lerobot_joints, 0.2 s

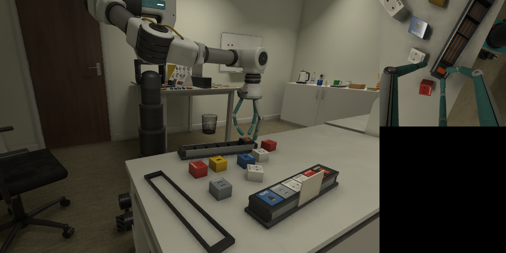R joints 61 -14 -96 82 61 -87 -71, 382 292 76, 0 1 -100, -98 18 0, 48, tips 0 -54 199, 16 7 198, -17 10 199. Torso joints 428. Camera 965 -264 337, -85 43 -29, 44 90 2
{"j1.pos": 61.0, "j2.pos": -14.3, "j3.pos": -96.3, "j4.pos": 82.3, "j5.pos": 61.2, "j6.pos": -87.3, "j7.pos": -70.8, "grip.pos": 27, "thumb_x.pos": 0.0, "thumb_y.pos": -53.6, "thumb_z.pos": 199.1, "index_x.pos": 16.1, "index_y.pos": 6.8, "index_z.pos": 197.8, "middle_x.pos": -17.2, "middle_y.pos": 10.3, "middle_z.pos": 199.5, "t1.pos": 428.2}

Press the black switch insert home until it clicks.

{"j1.pos": 60.8, "j2.pos": -14.5, "j3.pos": -96.5, "j4.pos": 80.3, "j5.pos": 61.1, "j6.pos": -86.2, "j7.pos": -72.2, "grip.pos": 28, "thumb_x.pos": 0.0, "thumb_y.pos": -53.6, "thumb_z.pos": 199.1, "index_x.pos": 17.0, "index_y.pos": 9.8, "index_z.pos": 199.3, "middle_x.pos": -16.6, "middle_y.pos": 10.8, "middle_z.pos": 199.5, "t1.pos": 428.1}
